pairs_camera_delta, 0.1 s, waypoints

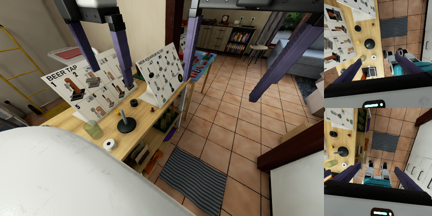R 119 -52 232, 0 70 72, 86 37 -36, 128. L -147 -100 307, 0 70 72, 86 37 -36, 128. Base. Head 31 46. Camera 503, 0 -70 -72

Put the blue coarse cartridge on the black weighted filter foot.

R: position x=-2 y=+0 z=-1 rotation rx=+0.0 ry=+0.1 rz=-0.1 | L: position x=-2 y=+0 z=-1 rotation rx=+0.0 ry=+0.1 rz=-0.1 | base forward=+0 left=+0 turn_left=+3.0
